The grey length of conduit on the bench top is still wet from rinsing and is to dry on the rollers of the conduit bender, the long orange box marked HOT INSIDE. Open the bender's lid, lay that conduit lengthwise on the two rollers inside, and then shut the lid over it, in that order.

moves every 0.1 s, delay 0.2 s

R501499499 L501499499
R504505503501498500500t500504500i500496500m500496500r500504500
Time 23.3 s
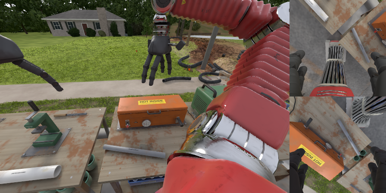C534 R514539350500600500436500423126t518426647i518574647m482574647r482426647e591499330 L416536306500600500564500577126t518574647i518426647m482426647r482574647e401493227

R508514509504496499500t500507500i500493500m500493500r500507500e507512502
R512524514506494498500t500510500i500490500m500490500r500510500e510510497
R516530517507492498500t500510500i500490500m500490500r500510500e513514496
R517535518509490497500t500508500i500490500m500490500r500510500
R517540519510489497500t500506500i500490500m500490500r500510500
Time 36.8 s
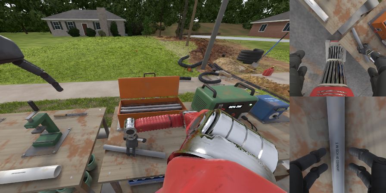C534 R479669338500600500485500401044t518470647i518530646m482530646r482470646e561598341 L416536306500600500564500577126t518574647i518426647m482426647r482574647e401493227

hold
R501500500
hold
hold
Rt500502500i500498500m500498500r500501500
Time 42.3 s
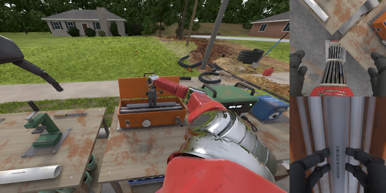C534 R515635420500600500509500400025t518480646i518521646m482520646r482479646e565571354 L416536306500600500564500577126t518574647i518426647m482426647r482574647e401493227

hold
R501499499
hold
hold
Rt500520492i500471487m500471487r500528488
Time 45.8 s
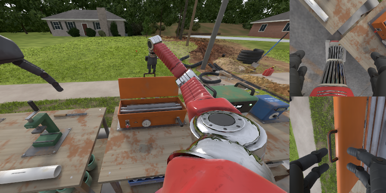C534 R512566454496588547508548412037t518473646i518527646m482527646r482473647e552551362 L416536306500600500564500577126t518574647i518426647m482426647r482574647e401493227

R499518519
R500518513
R500516509
R501511506
R500506503
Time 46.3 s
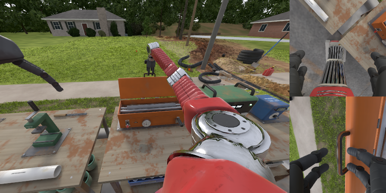C534 R511575464496588548508548413037t518473646i518527646m482527646r482473647e543550363 L416536306500600500564500577126t518574647i518426647m482426647r482574647e401493227

hold
hold
hold
R501500500t500501500i500499500m500499500r500502500
R501501500t500504500i500495500m500495500r500505500
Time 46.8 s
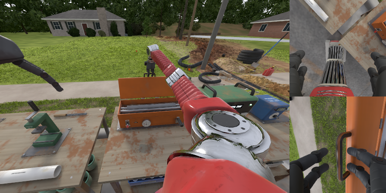C534 R511578465496588548508548413037t518473646i518527646m482527646r482473647e542550364 L416536306500600500564500577126t518574647i518426647m482426647r482574647e401493227

R500502500r500505500
R500502500t500504500i500496500m500495500r500505500
R501502500t500504500i500496500m500495500r500505500
R501501500t500504500i500496500m500495500r500505500
R501501500t500504500i500496500m500495500r500505500
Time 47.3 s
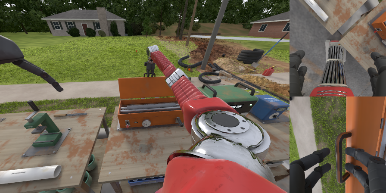C534 R511580466496588548508548413027t518479646i518521646m482521646r482479647e542551364 L416536306500600500564500577126t518574647i518426647m482426647r482574647e401493227

R501500498t500504500i500496500m500495500r500505500
R502498491t500504500i500496500m500495500r500505500
R503494483501500500500t500504500i500496500m500495500r500505500
R504492474502500500500t500504500i500496500m500495500r500505500
R504492466t500499500i500496500m500495500r500500499
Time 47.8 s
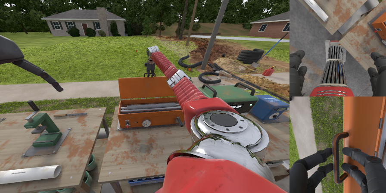C534 R511580462496587549508549413015t518485646i518515646m482513647r482486647e547553363 L416536306500600500564500577126t518574647i518426647m482426647r482574647e401493227

R505494458501500501500i500495500m500495500
R505496453502500501500i500495500m500495500r500499500
R505500449502499501500i500495500m500495500
R505505448501499501500i500495500r500500501
R505510450501500501500i500495500
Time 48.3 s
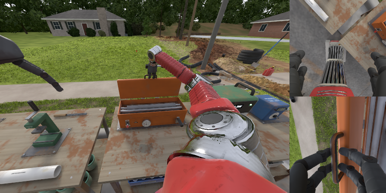C534 R513578441496585553508553416009t518484646i518509647m482506647r482486647e572554355 L416536306500600500564500577126t518574647i518426647m482426647r482574647e401493227

R505515451502500500500t500510497i500487494m500487494r500515494
R505519453t500520491i500475484m500473483r500529484
R505522454501500501500t500525487i500468476m500466475r500536477
R504525456501500501500i500471478m500468476r500533478
R504529458502499501500t500520489i500470478m500467476r500533479
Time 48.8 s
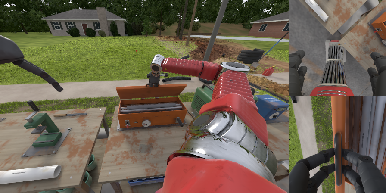C534 R516588415496583556507556418000t518491644i518501644m482501645r482492645e591533344 L416536306500600500564500577126t518574647i518426647m482426647r482574647e401493227

R504533462t500496503i500505503m500504502r500499502
R504536466502500500500t500498503i500506503r500500502
R504536471t500491503r500502501
R503539475502500500500r500504500
R502537481t500505498i500491496m500491496r500507497
